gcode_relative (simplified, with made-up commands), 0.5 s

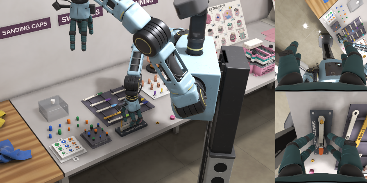R 303 -163 47, 0 0 -100, 66 -75 0, 32, tips 19 -24 131, 19 24 131, -19 24 131, -19 -24 131. L 454 141 624, 0 0 -100, 0 -100 0, 112, tips 19 66 131, 19 -66 131, -19 -66 131, -19 66 131. Base. Camera 187 1280 1168, 5 -84 -55, -100 -8 3

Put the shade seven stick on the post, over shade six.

T1 G91 G1 X0.3 Y-77.5 Z24.1 A0.2 B-0.2 C-1.0 S31.8
T2 G91 G1 X0.1 Y0.0 Z0.0
